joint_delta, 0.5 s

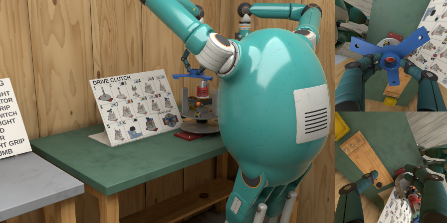R joints 107 86 -82 112 111 -92 -110, 401 -293 310, -1 0 -100, -93 37 0, 58, tips 0 -38 145, 12 37 147, -12 37 146. L joints 133 50 -100 113 -57 72 101, 354 48 305, 0 1 -100, 92 39 0, 34, tips 0 26 145, 12 -26 146, -12 -25 146. Torso joints 481. Base. Camera -1029 1179 604, 79 -56 -26, -58 -81 -1

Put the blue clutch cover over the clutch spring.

R499499499500500502500501t500499500i500500500m500500500 L481378510385502490536486t500476491i500520494m500519494 T501 B500500500
